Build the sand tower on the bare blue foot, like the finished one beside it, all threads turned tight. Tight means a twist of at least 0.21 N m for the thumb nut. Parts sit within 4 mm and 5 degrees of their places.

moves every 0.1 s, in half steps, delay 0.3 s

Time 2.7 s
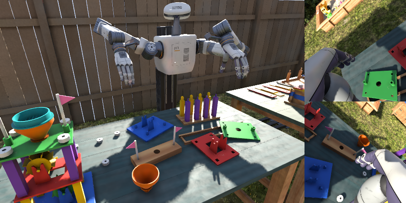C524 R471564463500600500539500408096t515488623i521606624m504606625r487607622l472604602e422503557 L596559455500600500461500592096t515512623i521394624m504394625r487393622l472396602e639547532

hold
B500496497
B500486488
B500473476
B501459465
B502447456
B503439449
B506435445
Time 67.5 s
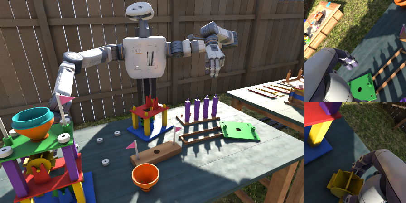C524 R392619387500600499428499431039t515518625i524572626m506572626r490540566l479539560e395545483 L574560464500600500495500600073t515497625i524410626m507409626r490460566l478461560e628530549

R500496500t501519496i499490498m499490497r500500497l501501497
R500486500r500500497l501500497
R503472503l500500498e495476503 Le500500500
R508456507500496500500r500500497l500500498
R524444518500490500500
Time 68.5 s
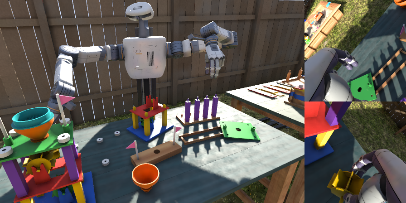C524 R398607391500600499434499425037t515520624i524571625m506571625r490540558l479540553e390537486 L574560464500600500495500600073t515497625i524410626m507409626r490460566l478461560e628530549

R603442572500454500500e471460533
R605444572501452498500r500501499l500501499e476464530
R605448574503452499500e485470522
R609450575503450499500e490472518
R609452575502448501500e496474513
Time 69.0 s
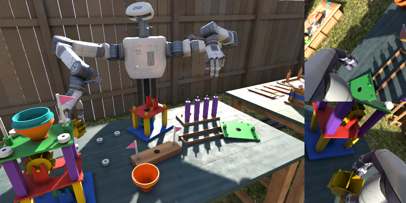C524 R422592408499600499463499407037t515520624i524571625m506571625r490541557l478541552e381524494 L574560464500600500495500600073t515497625i524410626m507409626r490460566l478461560e628530549

R609454574501448498500e504474508
R609458574501450498500
R609460575503450499500
R610462576502450501500
R609464575500452500500e529474488
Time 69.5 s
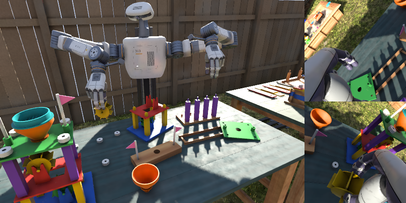C524 R448580426500600500504500400037t515520624i524571625m506571625r490542556l478542551e379517498 L574560464500600500495500600073t515497625i524410626m507409626r490460566l478461560e628530549

R610468576501454498500e539472483
R610470576501456498500e544474480
R609476575503460499500e551478476
R602484571500466500500e556480475
R588494561501472498500e553486477
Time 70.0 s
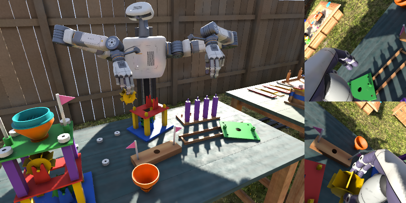C524 R475571445500600500543500410037t515520624i524571625m506571625r490542556l478542551e385511496 L574560464500600500495500600073t515497625i524410626m507409626r490460566l478461560e628530549

R574502552501478498500
R551514537503484499500
R533522523500490500500
R516522509500494500500
R507512504
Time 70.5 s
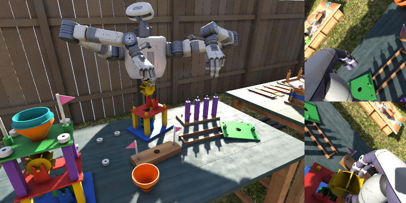C524 R497569461500600500565500424037t515520624i524571625m506571625r490542556l478542551e398507490 L574560464500600500495500600073t515497625i524410626m507409626r490460566l478461560e628530549

hold
hold
hold
R497510501501498498500
R497522501499498497500
R497532501
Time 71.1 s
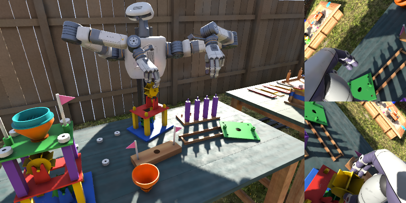C524 R500572463500600500568500426037t515520624i524571625m506571625r490542556l478542551e401508488 L574560464500600500495500600073t515497625i524410626m507409626r490460566l478461560e628530549

R500536500
R500538500
R500538500e505514491
R500532500t500519496m500491498r500501500
R500524500
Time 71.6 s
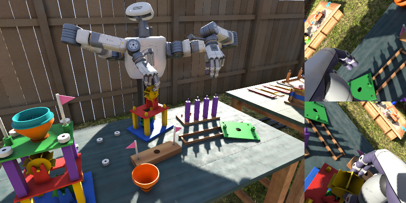C524 R500577463501600500568499427037t515520624i524571625m506571625r490542556l478542551e401511487 L574560464500600500495500600073t515497625i524410626m507409626r490460566l478461560e628530549

R499518502
R500510500
hold
hold
hold
